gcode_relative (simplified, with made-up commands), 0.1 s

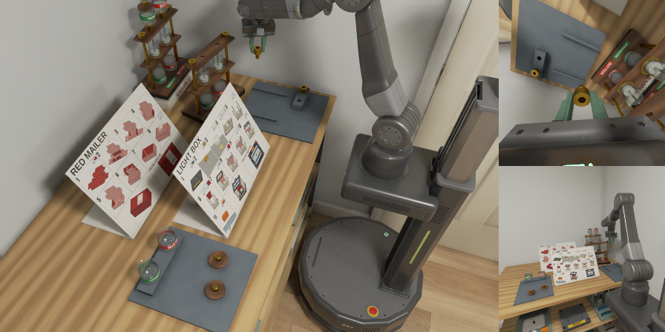R 585 -215 272, 6 -12 -99, 89 46 0, 29. Base. Camera 162 1042 1165, 22 -61 -76, -94 -34 0

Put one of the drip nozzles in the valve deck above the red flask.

G91 G1 X22.6 Y4.2 Z15.3 A0.1 B-0.1 C2.5 S0.1
